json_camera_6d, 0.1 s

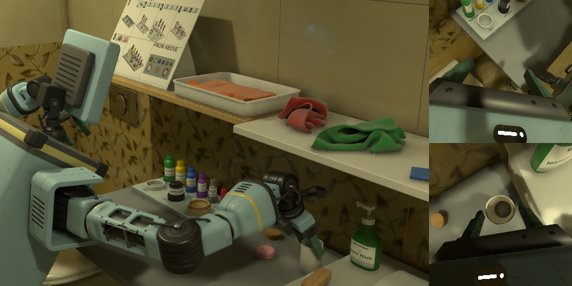R 250 266 1594, 43 78 46, 41 29 -86, 74. L -457 -19 2050, 59 80 8, -27 30 -91, 110. Base. Camera 832, 0 -95 -31
{"right": {"position": [0.250, 0.266, 1.594], "rotation": [0.804, -0.561, 0.198, 0.414, 0.287, -0.864], "gripper": 0.074}, "left": {"position": [-0.457, -0.019, 2.050], "rotation": [0.758, -0.518, -0.396, -0.275, 0.297, -0.915], "gripper": 0.110}, "base": [0.000, 0.000, 0.000]}

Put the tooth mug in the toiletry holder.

{"right": {"position": [0.256, 0.277, 1.600], "rotation": [0.803, -0.563, 0.197, 0.412, 0.287, -0.865], "gripper": 0.074}, "left": {"position": [-0.457, -0.019, 2.050], "rotation": [0.759, -0.518, -0.396, -0.275, 0.297, -0.915], "gripper": 0.110}, "base": [0.000, 0.000, 0.000]}
